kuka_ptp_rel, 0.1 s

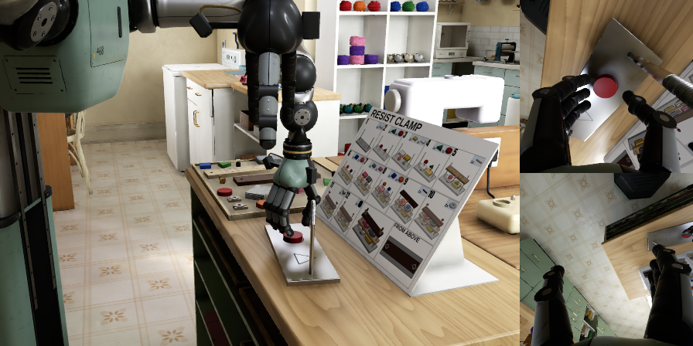R joints 150 56 -139 113 -83 29 46, 456 -372 342, 0 0 -100, 0 100 0, 126, tips 0 -75 145, 23 74 147, 0 74 147, -23 74 147. L joints 93 9 -119 90 -61 4 32, 500 18 50, -2 -1 -100, 76 65 -2, 49, tips 0 34 145, 23 -31 146, 0 -32 147, -23 -31 146. Torso joints 815. Base. Camera 471 -995 461, -4 96 -28, 100 5 0

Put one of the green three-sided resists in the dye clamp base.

R: PTP_REL {A1 0.16, A2 -0.07, A3 0.03, A4 -0.12, A5 -0.17, A6 0.19, A7 -0.13}
L: PTP_REL {A1 3.18, A2 0.50, A3 0.66, A4 2.01, A5 -0.89, A6 2.29, A7 1.33}
L: GRIP(45.9)
SET_torso({t1 -1.7})
